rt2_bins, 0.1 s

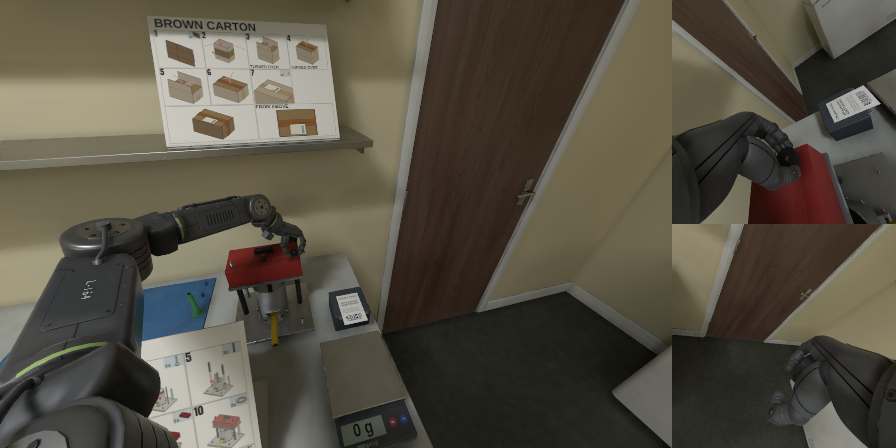R 493 -270 434, 0 0 -100, 100 0 0, 17, tips 14 19 90, 14 60 91, 5 37 63, -9 34 55, -18 33 50. L 565 450 255, -3 2 -100, -89 45 4, 21, tips 14 -23 104, 20 -57 105, 5 -57 105, -8 -33 52, -17 -33 47. Base. Head 30 31. Camera 132 45 714, 74 43 -52, 50 -87 0

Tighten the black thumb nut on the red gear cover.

0 128 128 128 128 128 128 203 128 128 128 128 128 128 128 128 128 128 128 128 128 128 128 128 128 128 128 127 104 234 128 132 130 129 125 129 128 125 129 128 128 128 128 128 128 128 128 128 128 128
